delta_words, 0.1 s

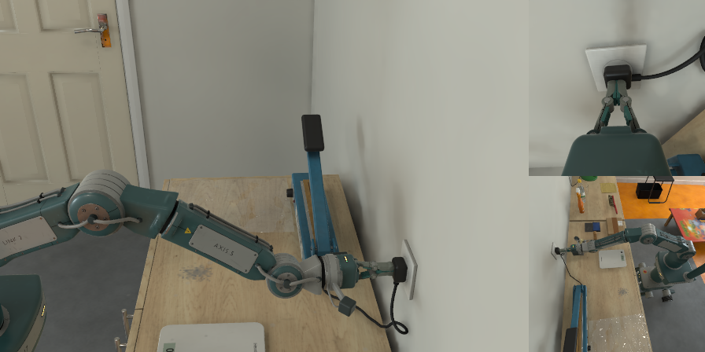R 229 714 910, 99 2 11, -2 100 2, 0. Base. Camera 916, 0 49 87, 100 1 0

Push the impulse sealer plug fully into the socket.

R right 1 down 1 tipaway 0 open 1 B500500500
